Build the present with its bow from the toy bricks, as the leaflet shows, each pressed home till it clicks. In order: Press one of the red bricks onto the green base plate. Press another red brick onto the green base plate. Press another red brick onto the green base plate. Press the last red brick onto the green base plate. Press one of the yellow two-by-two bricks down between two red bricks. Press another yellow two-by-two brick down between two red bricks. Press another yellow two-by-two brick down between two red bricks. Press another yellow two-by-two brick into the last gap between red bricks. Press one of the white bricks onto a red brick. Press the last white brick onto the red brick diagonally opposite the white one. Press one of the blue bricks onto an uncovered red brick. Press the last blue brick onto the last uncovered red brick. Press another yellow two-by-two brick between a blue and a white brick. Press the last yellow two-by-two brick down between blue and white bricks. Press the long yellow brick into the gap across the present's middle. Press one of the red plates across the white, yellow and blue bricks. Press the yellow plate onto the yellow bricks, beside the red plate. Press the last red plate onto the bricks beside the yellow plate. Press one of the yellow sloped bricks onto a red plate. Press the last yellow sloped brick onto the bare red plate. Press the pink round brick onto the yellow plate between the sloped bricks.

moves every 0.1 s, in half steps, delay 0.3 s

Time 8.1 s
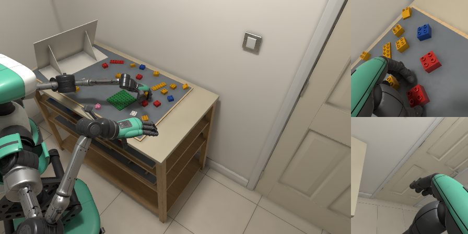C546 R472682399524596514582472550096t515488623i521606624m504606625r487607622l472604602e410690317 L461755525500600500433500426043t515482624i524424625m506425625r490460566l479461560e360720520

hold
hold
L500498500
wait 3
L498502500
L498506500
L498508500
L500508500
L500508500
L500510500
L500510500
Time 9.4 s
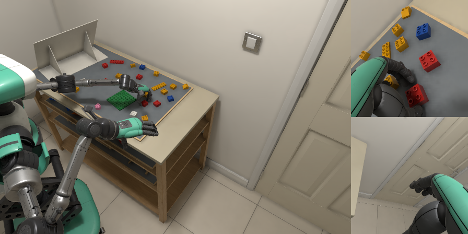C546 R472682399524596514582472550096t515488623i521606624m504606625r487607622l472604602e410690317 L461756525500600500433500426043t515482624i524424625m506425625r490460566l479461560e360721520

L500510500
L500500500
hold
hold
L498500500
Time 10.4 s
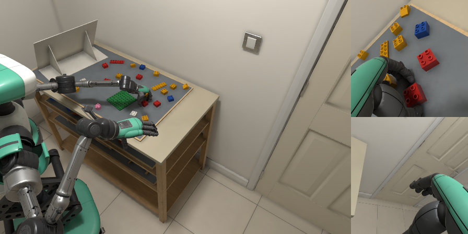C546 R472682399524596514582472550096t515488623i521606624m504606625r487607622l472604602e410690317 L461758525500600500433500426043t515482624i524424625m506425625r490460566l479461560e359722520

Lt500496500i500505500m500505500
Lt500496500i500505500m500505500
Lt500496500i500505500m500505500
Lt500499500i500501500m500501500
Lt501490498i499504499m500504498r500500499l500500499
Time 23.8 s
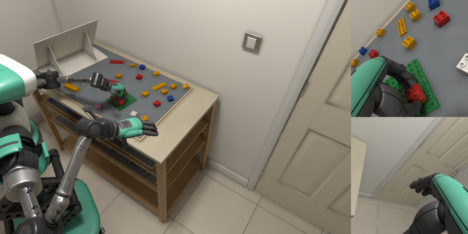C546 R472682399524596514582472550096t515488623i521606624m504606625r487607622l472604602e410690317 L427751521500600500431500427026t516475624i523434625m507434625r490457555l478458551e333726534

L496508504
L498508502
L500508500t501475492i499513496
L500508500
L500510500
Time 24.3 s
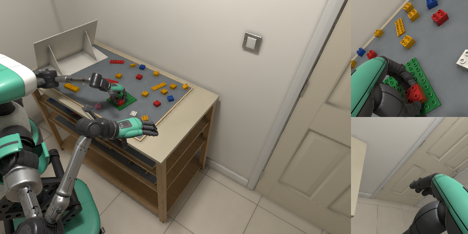C546 R472682399524596514582472550096t515488623i521606624m504606625r487607622l472604602e410690317 L426753522501600500429501430026t516475624i523434625m507434625r490457555l478458551e330726535

L500514500
L500516500
L500520500
L500520502
Lm499511496
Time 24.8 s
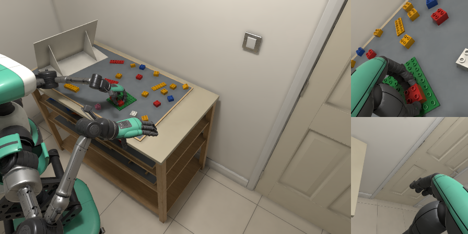C546 R471682399524596514582472550096t515488623i521606624m504606625r487607622l472604602e410690317 L426754522502600500429501430026t516475624i524434625m507434625r490457555l478458551e330727535

L498518500
hold
hold
L500510500t501480495i499509498m499508498
L500504500t500493498i500503499m500503499
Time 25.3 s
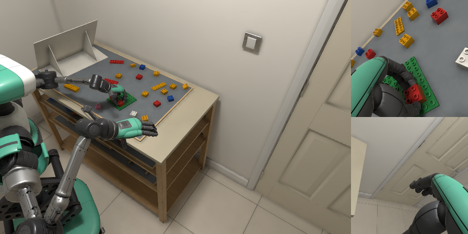C546 R471682399524596514582472550096t515488623i521606624m504606625r487607622l472604602e410690317 L426755522502600500429502430026t515475624i524434625m507434624r490457555l478458551e330727535

L500504500t500501500i500499500m501500500
L500502500t500501500i500499500m500499500
L498496500t500501500i500498500m500498500
L498488500t500501500i500498500m500497500
L500472500t500504500i500495500m500495500r500501501l500501501
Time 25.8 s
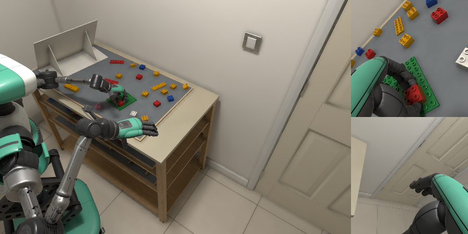C546 R472682399524596514582472550096t515488623i521606624m504606625r487607622l472604602e410690317 L426754522501600500429501430030t515477624i524433625m507433625r490457555l478458551e330727535

L502462504r500501502
L503458516500502500500t500502500m500497500r500502506l500501504
L505460532t500501500i500497500m500497500r500501504
L510470556500504500500t500501500i500497500m500497500r500501506l501501506
L513482573r500501505
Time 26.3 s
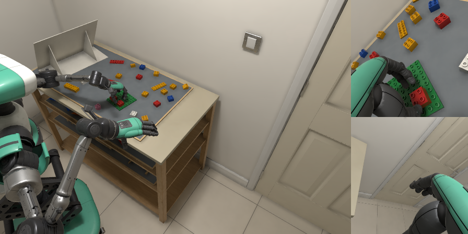C546 R472682399524596514582472550096t515488623i521606624m504606625r487607622l472604602e410690317 L427747523501600500429501430039t515481624i524427625m507427625r490458558l478460552e331724536

L516494589500504500500t500501500l501501504
L518500595500506500500e494480510
L516502589500506500500r500500501
L513500575502504500500
L508500552502504500500
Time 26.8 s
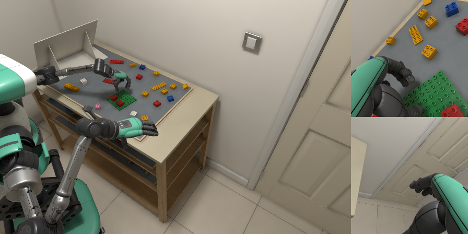C546 R472682399524596514582472550096t515488623i521606624m504606625r487607622l472604602e410690317 L430743543500600499426500433042t515482624i524424625m507424625r490460565l479461559e330720538

L505500532
L503500514
hold
L500500500
hold
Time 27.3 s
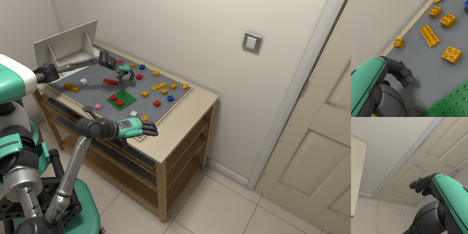C546 R472682399524596514582472550096t515488623i521606624m504606625r487607622l472604602e410690317 L433744556500600500424500435043t515482624i524424625m507424625r490460566l479461560e331718538

hold
B502494501
B507484503
B512472505
B517461506
B520452508
B523445509
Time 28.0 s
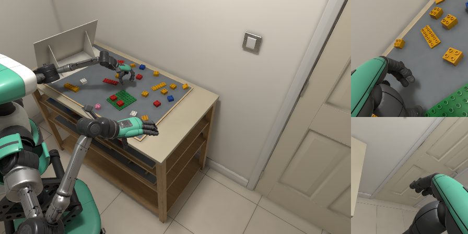C546 R474681398524596514582472551096t515488623i521606624m504606625r487607622l472604602e416690314 L435744554501600500424500435043t515482624i524424625m507424625r490460566l479461560e335718535

B525442510
B526440511
B526440511
B524443510
B522448508
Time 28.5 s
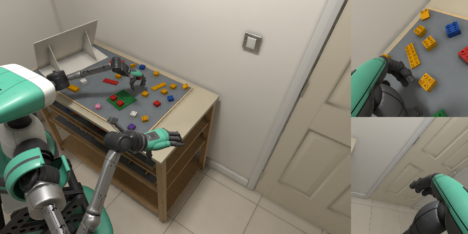C546 R497682386523596515580472553096t515488623i521606624m504606625r487607622l472604602e438690302 L453744541500600500426500433043t515482624i524424625m507424625r490460566l479461560e352718521

B519456507
B515465506
B510476505
B505487502
hold
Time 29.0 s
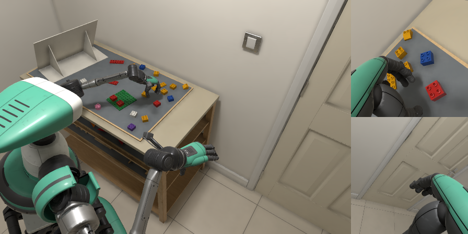C546 R526682373522596516578473556096t515488623i521606624m504606625r487607622l472604602e471690286 L476744526500600500429500430043t515482624i524424625m507424625r490460566l479461560e377718502

L494498502
hold
hold
hold
hold
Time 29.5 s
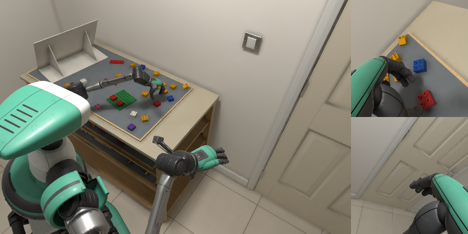C546 R529682372523596516578472556096t515488623i521606624m504606625r487607622l472604602e474690285 L479744525500600500429500430043t515482624i524424625m507424625r490460566l479461560e379718500

hold
hold
hold
hold
L500514498
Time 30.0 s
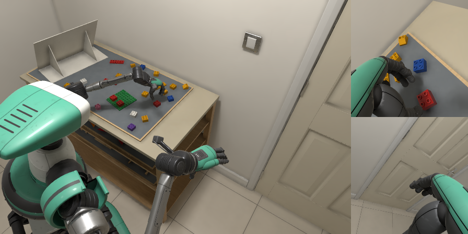C546 R530682372522596516578472556096t515488623i521606624m504606625r487607622l472604602e474690285 L479744525500600500429500430043t515482624i524424625m507424625r490460566l479461560e379718500

L500532498
L498546498
L498548500t500497500i500503500m500502500
L500540500t500495500i500505500m500504500
L500528500i500505500m500504500
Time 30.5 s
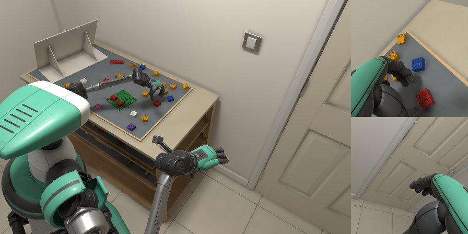C546 R530682372522596516578472556096t515488623i521606624m504606625r487607622l472604602e474690285 L479748524500600500429500430043t515482624i524424625m507424625r490460566l479461560e378720499

L500514500t500496500i500505500m500504500
Lt500496500i500505500m500504500
Li500505500m500504500
Lt500501500i499500500m500504500
Lt500499500i499501500m499500500
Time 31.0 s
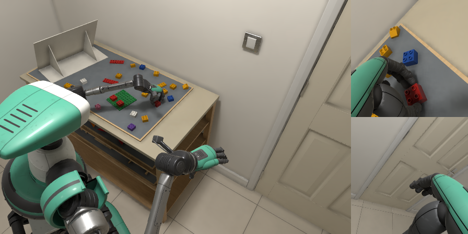C546 R530682372522596516578472556096t515488623i521606624m504606625r487607622l472604602e474690285 L479756524500600500429500430033t515477624i524430625m507429625r490460566l479461560e377722498

Lt501489498i499505499m499503499r500500499l500500499
Lt502479494i499510497m499507497r500500497l501500497
Lt502474492i499513496m500511496
Li499514496r500500497l501499497
L500492500m500512496r500500497
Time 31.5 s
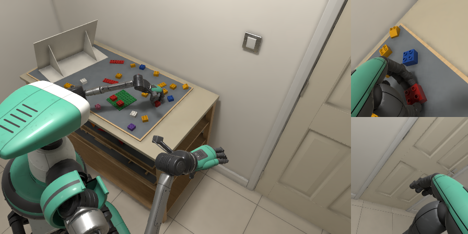C546 R530682372522596516578472556096t515488623i521606624m504606625r487607622l472604602e474690285 L479756524500600500429500430029t515476624i523432626m506432625r490460566l479461559e377722498

L500482500i498514496l500500498
L500466498r500500497l500500498
L498454498
L490446502t503475492r500499497l500499498
L476446509
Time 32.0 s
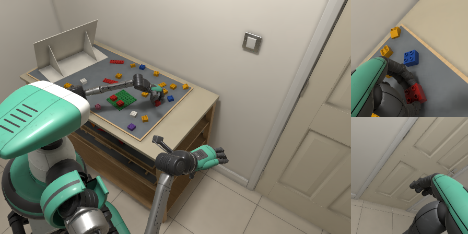C546 R530682372522596516578472556096t515488623i521606624m504606625r487607622l472604602e474690285 L479754524500600500429500430026t515474624i524434625m507433625r490460561l479461555e378721499

L453458518
L433472527r500499498l500499498
L411486534e417478514
L400494538498498500500
L394498541r500498499
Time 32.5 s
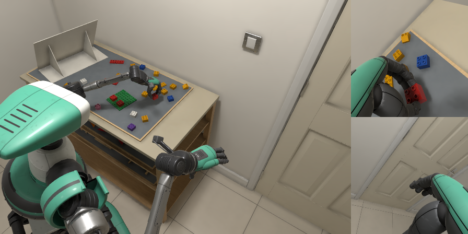C546 R530682372522596516578472556096t515488623i521606624m504606625r487607622l472604602e474690285 L474742526500600500429501430026t515474624i524434625m507433625r490459558l478460552e374718501

L394500541
L394498541500498500500
L396500541
L409510536
L427522527
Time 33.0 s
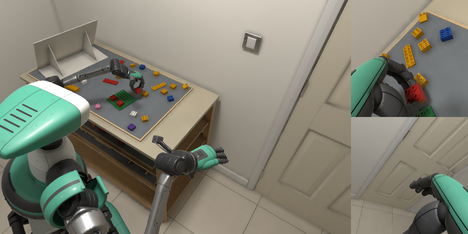C546 R530682372522596516578472556096t515488623i521606624m504606625r487607622l472604602e474690285 L445741537500600500430500429026t515474624i524434625m507433625r490457555l478459551e343708501

L453534518
L472540511
L488536505
L496526502
L500514500
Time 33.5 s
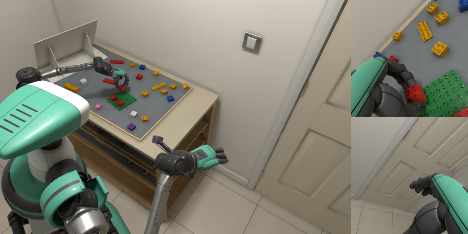C546 R529682372522596516578472556096t515488623i521606624m504606625r487607622l472604602e474690285 L427745544500600500430500429026t515474624i524434625m507433625r490457555l478459551e330696497

hold
hold
Lt504475492
hold
L502502500502496500500
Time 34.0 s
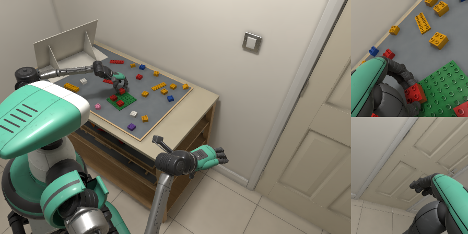C546 R530682372522596516578472556096t515488623i521606624m504606625r487607622l472604602e474690285 L426751545500600499430500428026t515474624i524434625m507433625r490457555l478459551e329695496

L502506500
L502510500500496500500
L502508500500496500500
L502508500
L500508500
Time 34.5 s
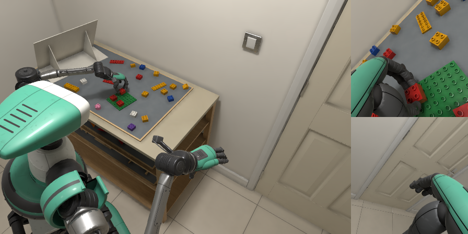C546 R530682372522596516578472556096t515488623i521606624m504606625r487607622l472604602e474690285 L426752545500600500432500427026t516474624i524434625m507433625r490457555l478459551e329696496

L500510500
L498510500
L498510498
L498514498
L498518500
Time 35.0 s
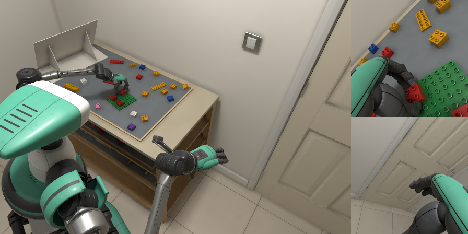C546 R530682372522596516578472556096t515488623i521606624m504606625r487607622l472604602e474690285 L426754545500600501433501426026t515474624i524434625m507433625r490457555l478459551e330697497

L498520500
hold
hold
L498510500t502487497i499507498m500506498
L498506500t500501500i500501500m500501500
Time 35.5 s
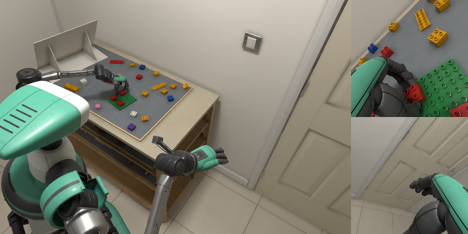C546 R530682371522596516578472556096t515488623i521606624m504606625r487607622l472604602e474690285 L426755545501600501433501426026t515474624i524434625m507433625r490457555l478459551e330697497

L498504500i500499500m500499500
Lt500501500i500499500m500499500
L498496498t500501500i500498500m500498500
L500484498t500502500i500497500m500498500
L502466502t500505500i500495500m500495500r500502504l500501503
L504456506500498500500t500503500m500496500
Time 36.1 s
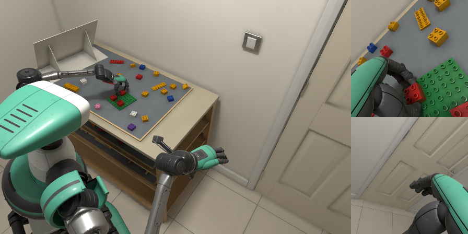C546 R530682372522596516578472556096t515488623i521606624m504606625r487607622l472604602e474690285 L426756545500600500433500426030t515476624i524431625m507431625r490457555l478459551e330697497

L511454520500496500500t500502500r500502507l501502506
L520458537500492500500t500502500i499498500m499498500r500500504l501501504
L533470563500488500500r500500504e563554521
L542482580500484500500l500500502e583558522
L548490592500482500500i500499500r500500502
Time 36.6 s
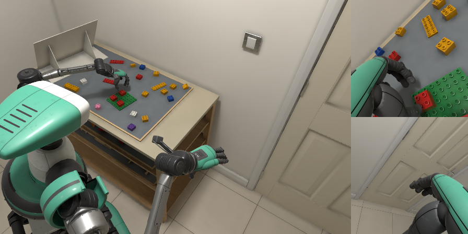C546 R530682372523596516578472556096t515488623i521606624m504606625r487607622l472604602e474690285 L428746547500600500434500425039t515480624i524426626m507426625r490459562l478461556e331698497

L550494596500480500500l500500502
L550496596500480500500r500501501
L548498592502482500500r500501501
L539502576504486500500
L531506557504488502500
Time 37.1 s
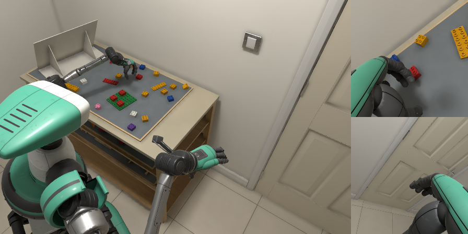C546 R530682372523596516578472556096t515488623i521606624m504606625r487607622l472604602e474690285 L439742570500600499447499415042t515482624i524424626m506425625r490459565l478461559e354711503

L518506535
L507506518504496500500
L500506508
hold
hold
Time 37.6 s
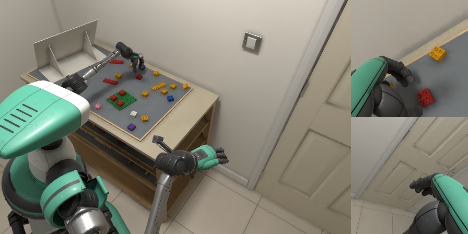C546 R530682372522596516578472556096t515488623i521606624m504606625r487607622l472604602e474690285 L448743585500600499455499411042t515482624i524424626m506425625r490460566l478461559e379708503

hold
L500508500
L500518500
L500532500
L500542500
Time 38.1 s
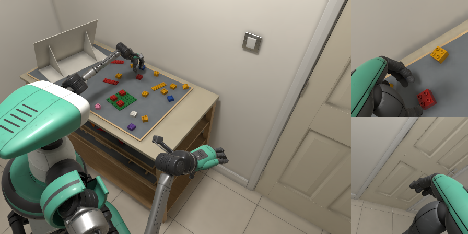C546 R530682372522596516578472556096t515488623i521606624m504606625r487607622l472604602e474690285 L448744586500600500456500410042t515482624i524424626m506425625r490460566l478461559e379708502

L500542500
L500536500500498500500t500497500i500503500m500502500
L500526500t500495500i500505500m500505500
L500516500i500505500
L500506500t500496500i500505500m500505500
